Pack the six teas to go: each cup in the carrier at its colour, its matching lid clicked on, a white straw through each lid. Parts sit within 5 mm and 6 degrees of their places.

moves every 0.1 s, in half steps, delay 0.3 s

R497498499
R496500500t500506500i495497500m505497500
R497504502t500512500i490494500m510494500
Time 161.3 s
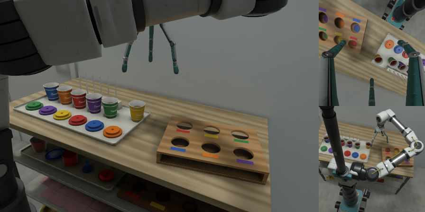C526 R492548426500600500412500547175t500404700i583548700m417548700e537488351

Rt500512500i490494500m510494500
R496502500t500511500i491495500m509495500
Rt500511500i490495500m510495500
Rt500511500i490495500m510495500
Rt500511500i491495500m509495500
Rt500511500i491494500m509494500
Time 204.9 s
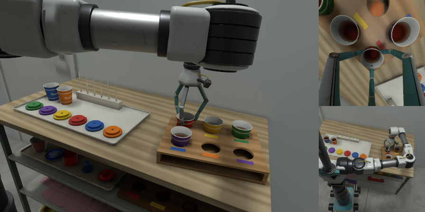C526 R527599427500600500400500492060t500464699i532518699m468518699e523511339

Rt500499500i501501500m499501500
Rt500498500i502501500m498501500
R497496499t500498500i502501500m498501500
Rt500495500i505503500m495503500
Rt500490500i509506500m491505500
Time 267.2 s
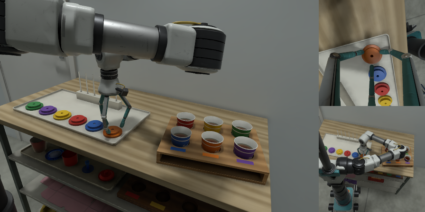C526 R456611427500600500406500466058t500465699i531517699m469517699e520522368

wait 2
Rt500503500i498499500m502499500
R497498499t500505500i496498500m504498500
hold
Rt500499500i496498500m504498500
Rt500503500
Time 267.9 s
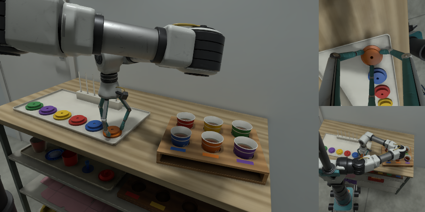C526 R456614427500600500406500466057t500466700i531517699m470517699e519523369

R499498498t500503499
Rt500505499
Rt500504499
hold
R497498499t500502499i497498499
R497496499
R497494499
R497480499
R501462497
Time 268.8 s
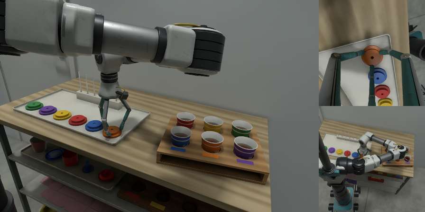C526 R456614427500600500406500466053t500468699i528517699m471517700e519523368

R517440490
R538424481
R567418472
R591422462
R606432456
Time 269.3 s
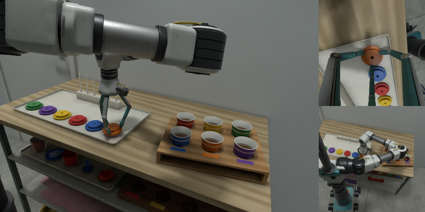C526 R456611427500600500406500466053t500468699i528516699m471517700e520521367

R615440451
R619448451
R624454451500500500500
R624458451
R625462448
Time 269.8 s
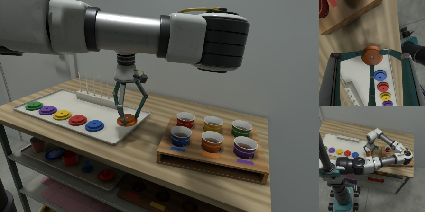C526 R472596421500600501406500466053t500468699i528516699m471517700e523513346

R625462448e479484406
R625464448e478492416
R626466450e477490426
R626468450e479492438
R626470447e481494451
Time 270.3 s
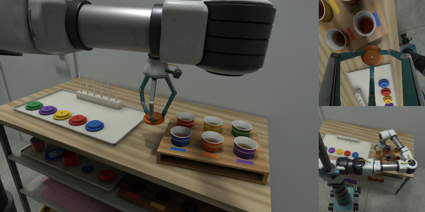C526 R499587411499600501406500466053t500468699i528516699m471517700e520508324

R626472447
R621474450
R613478452
R593488461
R570500470
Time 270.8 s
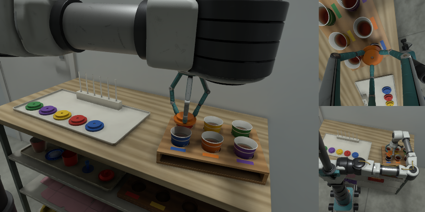C526 R525581401499600500406499466053t500468699i528516699m471517700e516506312

R542508481
R520508491
R505506497
hold
hold
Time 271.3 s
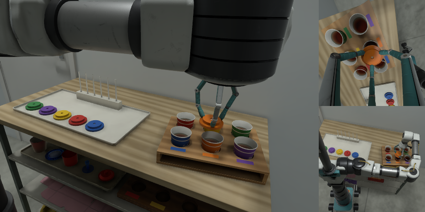C526 R544580394499600501406499466053t500468699i528516699m471517700e515506309

hold
hold
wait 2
R499514498
R501532497
R503546496
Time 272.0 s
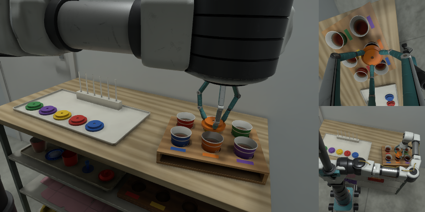C526 R545581394500600500406500466053t500468699i528516699m471517700e515505309

R503548496
R500544496
R498538497
R496534497
R497532499
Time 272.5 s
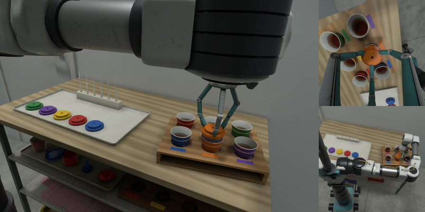C526 R546588394500600500406500466053t500468699i528516699m471517700e515505310

R497530499
R499530498e503508505
R499528498e502510503
R499526498
R499512498
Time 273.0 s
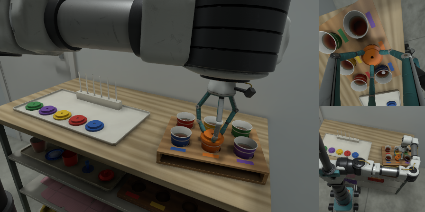C526 R545593394500600501406500466053t500467699i529516698m472516699e516505310

R499500498
R499496498
hold
hold
hold
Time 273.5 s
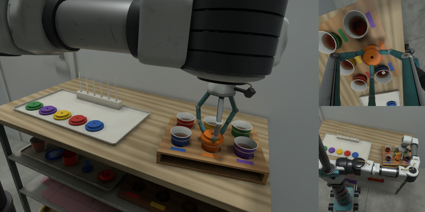C526 R546593394500600501406500466053t500467699i529516698m472516699e516506310

Rt500502500i498498500m502498500
R497496499t500501500i499499500m501499500
Rt500499500i501500500m499500500
Rt500499500i501501500m499501500
Rt500498500i502501500m498501500
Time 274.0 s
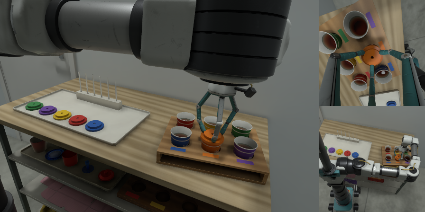C526 R546593394500600501406500466053t500467699i529516699m472517699e516506310

Rt500497500i502502500m497502500
Rt500495500i504503500m495503500
Rt500495500i504503500
hold
hold
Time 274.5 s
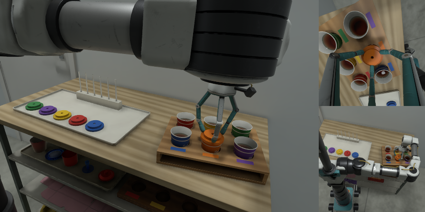C526 R546593394500600500406500466059t500464699i531518699m469518699e515506310

Rt500499501i501500501m499500500
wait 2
R498484497t500505500i496498500m504497500
R498472497t500504499i496498499
R496468497t500502500i498499500m501499500
R496474497t500502500i498499500m502499500
Rt500503500i497498500m503499500
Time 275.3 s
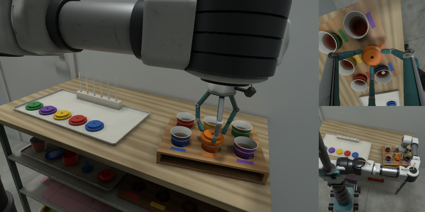C526 R546593394500600500406500466066t500460700i534520700m466520699e515506310

R496492497t500502500i497498500
Ri500500501m501500500
Rt500499500i501501500m499501500
hold
hold
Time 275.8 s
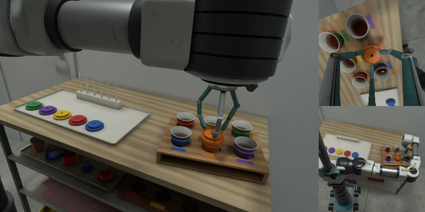C526 R546589393500600500406500466056t500465699i530517699m470517699e515506309

hold
R496510500
R496520500
R496526500499502498500
R497524499
R497520499
R497520499500500500500
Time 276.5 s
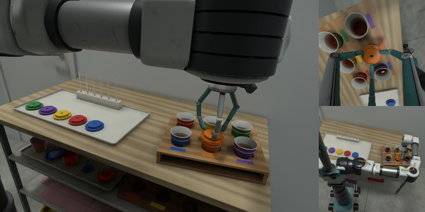C526 R545591393500600500406500466058t500465699i530518699m470518699e515506309

R497524499
R499532498m499500501
R499532498
R499530498t500503500i497500501m502499501
R501514497
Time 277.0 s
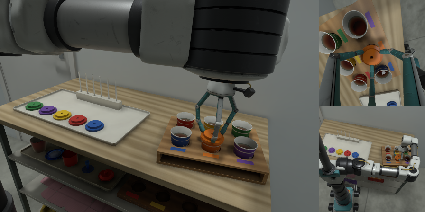C526 R545593394500600500406500467058t500464699i531517698m471517698e516506310

R501498497
R501494497
hold
hold
hold
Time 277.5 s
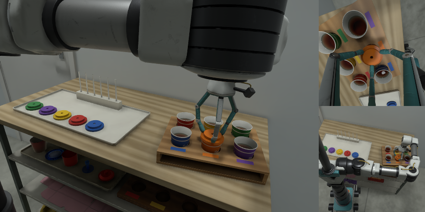C526 R545593394500600500406500467058t500464700i531517698m471517698e516506311

Ri501500500m501499500
Rt500500499m500499500
hold
Rt500499500i502501500m499500500
R497494499t500496501i504502501m496502501
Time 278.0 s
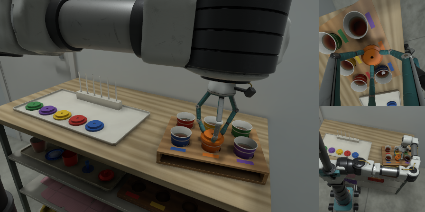C526 R546593393500600500406500467056t500465700i529517699m471517699e516506310

Rt500495501i505503501m495503501
Rm495503500
Rt500498500
hold
hold
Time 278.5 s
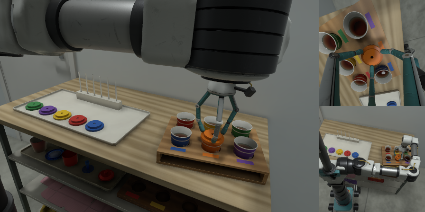C526 R546593393500600500406500467065t500461700i534519700m467519700e515505310

hold
R491480500t500505500i496498500m504498500
R481464504e500504500
R453456518t500501500i499500500m501500500e501508502
R419462532t500503499i495497499m504498499
R389480544t500501500i499499500m501499500
R373496548t500501500
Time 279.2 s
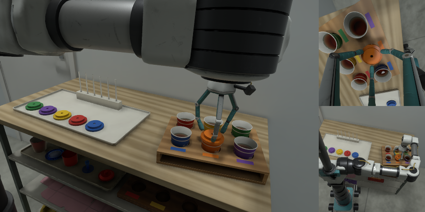C526 R545591394500600500406500467061t500464700i532519700m468519699e515505310

R365510551
R364516551
R365520553
R365522553
R365524553
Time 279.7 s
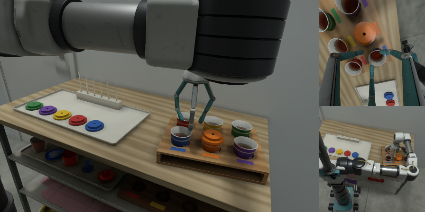C526 R525587401501600500406501467058t500465700i531517700m469518699e517506313

R364524551
R364524551
R364524551
R364524551e511526613
R365522553e506524621
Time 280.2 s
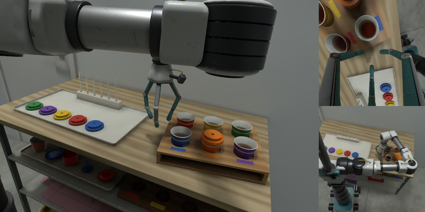C526 R498592412501600500406501467058t500465700i531517700m469518699e521509327

R365522553e500522626
R366524552
R365524551
R365526551
R367528550
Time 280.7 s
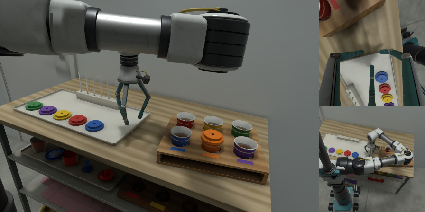C526 R472597423500600500406500467058t500465700i531517700m469518699e523514352

R373532548
R392534540e456534605
R416534531e462526579
R448530518
R473522509
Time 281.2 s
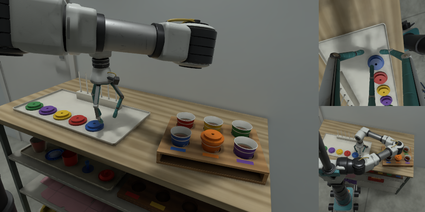C526 R446603433500600500406500467058t500465700i531517700m469518699e516522381

hold
R495504498
hold
hold
hold
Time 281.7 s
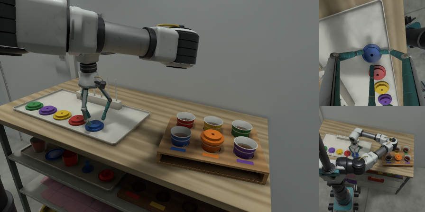C526 R435609437500600500406500467058t500465700i531517700m469518699e510526392

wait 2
R499510498
R499522498500498500500
R501528497
R499524498
R499516498
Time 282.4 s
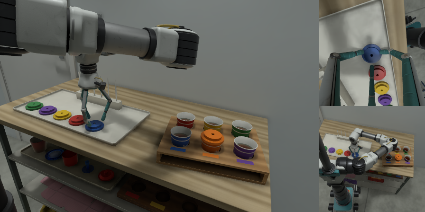C526 R435610437500600500406500467058t500465700i531517700m469518699e510526392

hold
R497502499
hold
hold
R497500499i496498500m504498500
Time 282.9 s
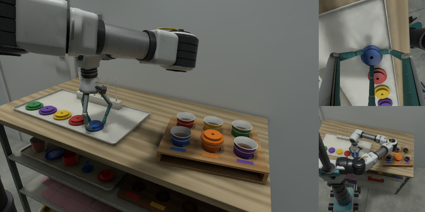C526 R435614437500600500406500466058t500465700i531517699m469518699e510528392

R497498499
hold
Ri495498500m500501500
hold
Rt500503499i496498499m504498499
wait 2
Rm504498500
R499496498
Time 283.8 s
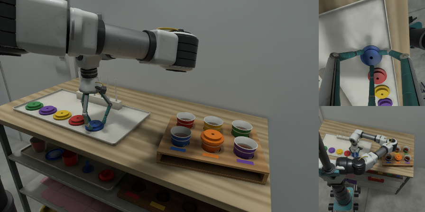C526 R435614437500600500406500466054t500465699i526515699m470517699e510528392

hold
R499494498
R499478498
R503460496
R526442485
R555432471
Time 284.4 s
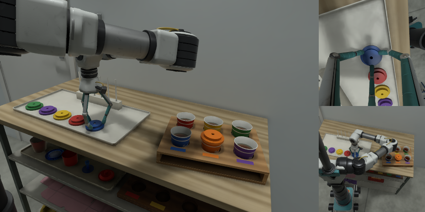C526 R435614437500600500406500466053t500465699i526515699m471517700e510528392

R587430458
R607432449
R617440443500500500500
R621444441
R624448439
